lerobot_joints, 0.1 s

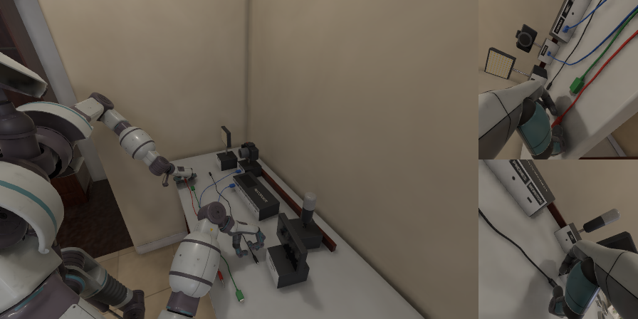R joints 32 23 -46 115 -13 -97 33, 601 -108 36, 10 -42 -90, 100 5 9, 16, tips 24 33 134, 26 84 135, 8 54 93. L joints 69 87 -107 126 -2 -63 77, 428 531 3, 5 47 -88, -99 -6 -9, 12, tips 23 -36 132, 26 -81 135, 9 -54 93. Torso joints 557. Base. Camera 362 -608 805, 30 81 -51, 94 -35 -1
{"right_j1.pos": 32.1, "right_j2.pos": 23.3, "right_j3.pos": -46.4, "right_j4.pos": 115.0, "right_j5.pos": -12.8, "right_j6.pos": -96.8, "right_j7.pos": 33.2, "right_grip.pos": 13, "right_thumb_x.pos": 24.0, "right_thumb_y.pos": 32.7, "right_thumb_z.pos": 133.5, "right_index_x.pos": 25.7, "right_index_y.pos": 84.0, "right_index_z.pos": 135.0, "right_middle_x.pos": 8.4, "right_middle_y.pos": 54.1, "right_middle_z.pos": 93.0, "left_j1.pos": 68.7, "left_j2.pos": 87.3, "left_j3.pos": -107.2, "left_j4.pos": 126.1, "left_j5.pos": -2.0, "left_j6.pos": -63.2, "left_j7.pos": 77.4, "left_grip.pos": 10, "left_thumb_x.pos": 22.6, "left_thumb_y.pos": -35.5, "left_thumb_z.pos": 132.2, "left_index_x.pos": 25.8, "left_index_y.pos": -81.0, "left_index_z.pos": 135.2, "left_middle_x.pos": 8.8, "left_middle_y.pos": -54.1, "left_middle_z.pos": 93.3, "t1.pos": 557.5, "forward.pos": 0.0, "left.pos": 0.0, "turn_left.pos": 0.0}

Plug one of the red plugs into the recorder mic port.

{"right_j1.pos": 32.2, "right_j2.pos": 23.2, "right_j3.pos": -46.4, "right_j4.pos": 114.9, "right_j5.pos": -12.8, "right_j6.pos": -96.9, "right_j7.pos": 33.2, "right_grip.pos": 13, "right_thumb_x.pos": 23.9, "right_thumb_y.pos": 32.6, "right_thumb_z.pos": 133.6, "right_index_x.pos": 25.8, "right_index_y.pos": 84.2, "right_index_z.pos": 135.2, "right_middle_x.pos": 8.4, "right_middle_y.pos": 54.2, "right_middle_z.pos": 93.7, "left_j1.pos": 68.5, "left_j2.pos": 87.0, "left_j3.pos": -107.3, "left_j4.pos": 125.8, "left_j5.pos": -2.3, "left_j6.pos": -63.0, "left_j7.pos": 77.8, "left_grip.pos": 9, "left_thumb_x.pos": 24.6, "left_thumb_y.pos": -35.5, "left_thumb_z.pos": 134.2, "left_index_x.pos": 25.8, "left_index_y.pos": -79.2, "left_index_z.pos": 135.2, "left_middle_x.pos": 8.8, "left_middle_y.pos": -54.0, "left_middle_z.pos": 93.4, "t1.pos": 556.9, "forward.pos": 0.0, "left.pos": 0.0, "turn_left.pos": 0.0}
